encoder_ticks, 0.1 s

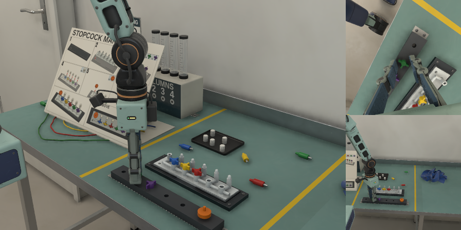R joints 8 29 -20 135 27 21 -6, 331 -148 45, -1 0 -100, 71 70 0, 32. Torso joints 347. Base. Camera -179 -740 520, 67 62 -40, 68 -73 -1
2143,2373,1826,3578,2354,2284,1983,32,347,0,0,2048

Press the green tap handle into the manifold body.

2143,2372,1826,3579,2354,2284,1983,32,347,0,0,2048
